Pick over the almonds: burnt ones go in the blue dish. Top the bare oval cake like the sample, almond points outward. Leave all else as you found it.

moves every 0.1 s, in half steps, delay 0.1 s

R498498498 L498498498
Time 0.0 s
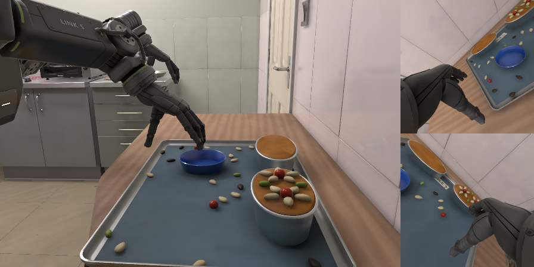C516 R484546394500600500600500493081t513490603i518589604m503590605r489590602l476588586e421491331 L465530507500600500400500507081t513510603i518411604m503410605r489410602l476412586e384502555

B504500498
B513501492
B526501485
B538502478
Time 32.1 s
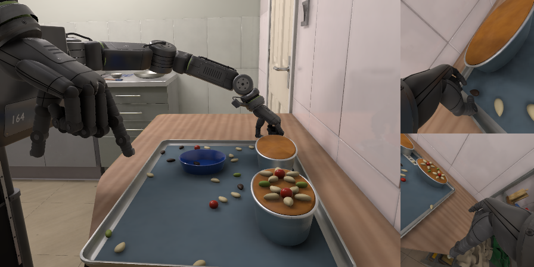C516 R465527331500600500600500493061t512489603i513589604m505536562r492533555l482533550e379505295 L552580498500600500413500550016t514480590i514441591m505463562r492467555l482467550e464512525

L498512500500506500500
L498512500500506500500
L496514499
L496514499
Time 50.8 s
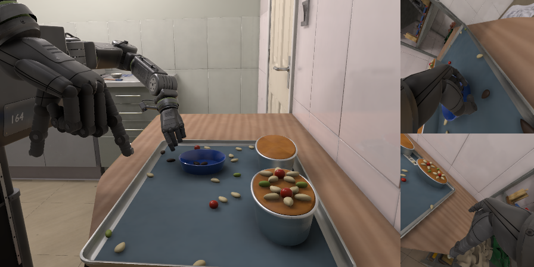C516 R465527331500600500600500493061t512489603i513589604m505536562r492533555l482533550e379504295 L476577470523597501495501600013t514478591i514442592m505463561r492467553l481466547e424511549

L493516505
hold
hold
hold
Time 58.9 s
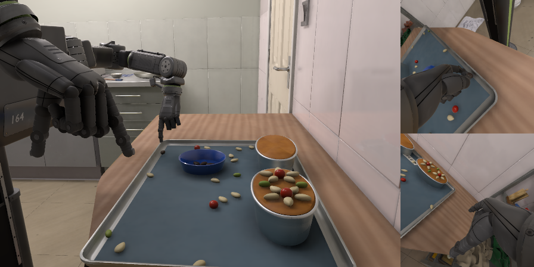C516 R465527331500600500600500493061t512489603i513589604m505536562r492533555l482533550e379504295 L471571503509594533523466591000t528433579i524407602m504466554r492468550l482469547e416512551

L498508500
L498516500
L498522500
L498526500
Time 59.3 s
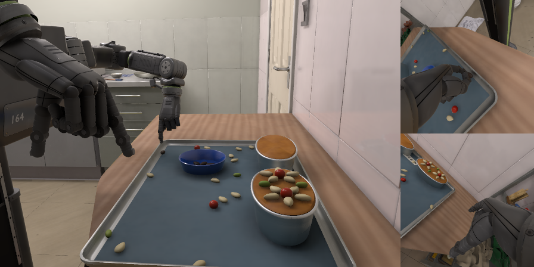C516 R465527331500600500600500493061t512489603i513589604m505536562r492533555l482533550e379504295 L471572503509594533523466591000t528434580i524408602m504466554r492469550l482469546e416512551

L498526500
L500522500
L498516500
L498512500
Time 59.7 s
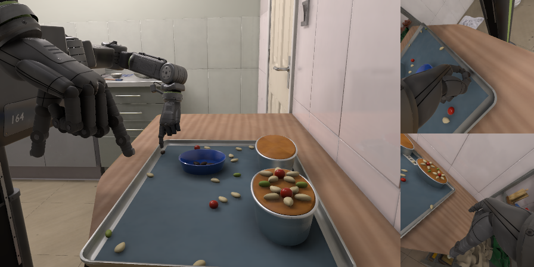C516 R465527331500600500600500493061t512489603i513589604m505536562r492533555l482533550e379504295 L471576503508594533523466591000t528434580i524408602m504466554r492469550l482469546e417512551

L498510500
hold
hold
L502502502
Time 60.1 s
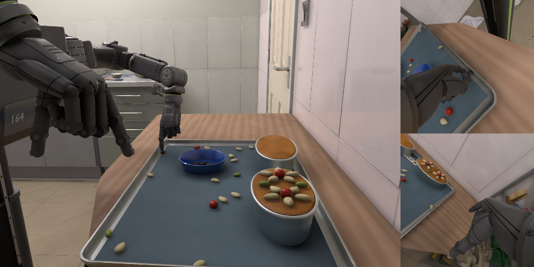C516 R465527331500600500600500493061t512489603i513589604m505536562r492533555l482533550e379504295 L471578503508594533523466591000t528434580i524408602m504466554r492469550l482469546e417512551

L509502502
L517502505
L525502506
L532502508
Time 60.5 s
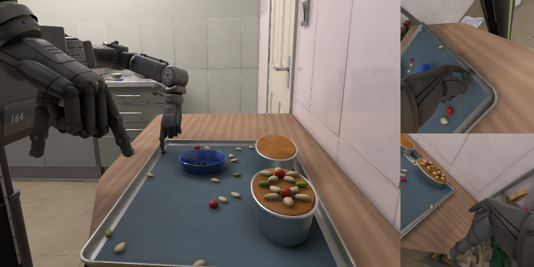C516 R465527331500600500600500493061t512489603i513589604m505536562r492533555l482533550e379504295 L472578503508594532523467591000t528434580i525407601m504466554r492469550l482469546e419511551

L536502510
L538502509
L536502510i499502501
L528502507
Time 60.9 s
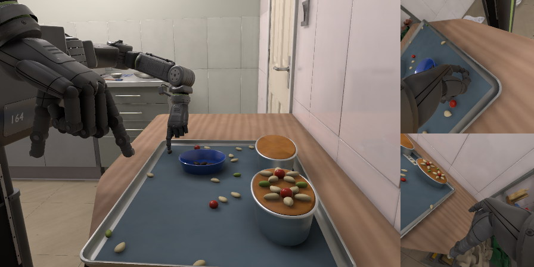C516 R465527331500600500600500493061t512489603i513589604m505536562r492533555l482533550e379504295 L478578504508594532523467591000t528434580i525406601m504466554r492469550l482469546e423511550

L520502507
L511502504i498503501
L505500503
L500494502
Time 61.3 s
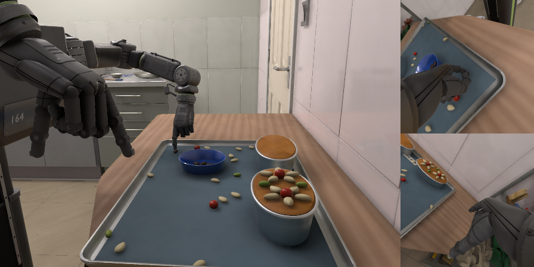C516 R465527331500600500600500493061t512489603i513589604m505536562r492533555l482533550e379504295 L482578504508594532523467591000t528434580i524407602m504466554r492469550l482469546e426511549

L500486502
L498474502i500501501
L498464500i501499500
L498464500
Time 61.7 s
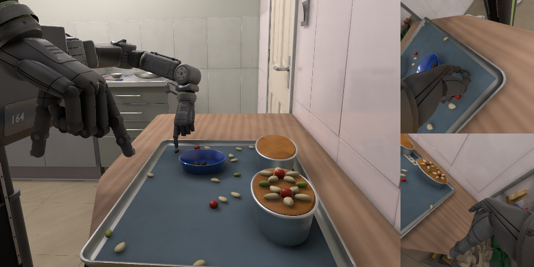C516 R466527331500600500600500493061t512489603i513589604m505536562r492533555l482533550e379504295 L482576505508594533523466591000t528434580i523409602m504466554r492469550l482469546e425511549

L498468498
hold
L498490500
hold
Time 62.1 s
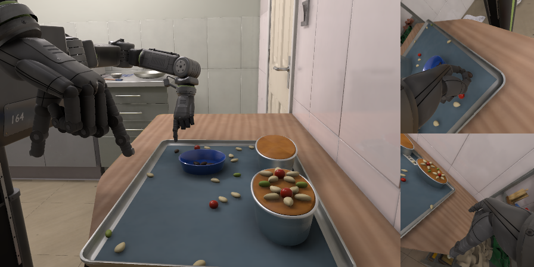C516 R465527331500600500600500493061t512489603i513589604m505536562r492533555l482533550e379504295 L482571505509594533523466591000t528434580i524408602m504466554r492469550l482469546e425510549

hold
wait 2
Lt499506506i498500500
Lt497526521i495501501m500499503r500499501
Lt492550526i492502501m501499505r500500501l500499501
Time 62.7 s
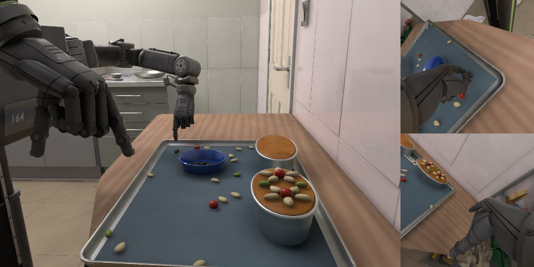C516 R465527331500600500600500493061t512489603i513589604m505536562r492533555l482533550e379504295 L482571505509594533523466591000t528435581i524408602m504466554r492469550l482469546e424510549

Lt488565518i492503501m501498507r500499504l501500501
Lt488554505i494502501l501499503
Lt491533498m500498504
Lt495515497l500499502
